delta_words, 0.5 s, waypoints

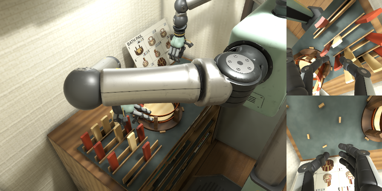R 166 752 1118, 0 100 0, -69 0 -72, 24, tips 0 -22 145, 23 20 146, 0 20 146, -23 20 146. L -107 765 644, 13 99 2, -98 13 -13, 26, tips 0 23 145, 23 -102 129, 0 -20 147, -23 -100 132. Base. Camera 951, -4 68 73, 100 5 0

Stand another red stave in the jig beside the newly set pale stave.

R right 0 tipaway 0 open 1t500500500i500500500m500500500r500500500 L left 68 down 5 near 107 cw 41 open 1t500501500i500501501m500499500r500497498
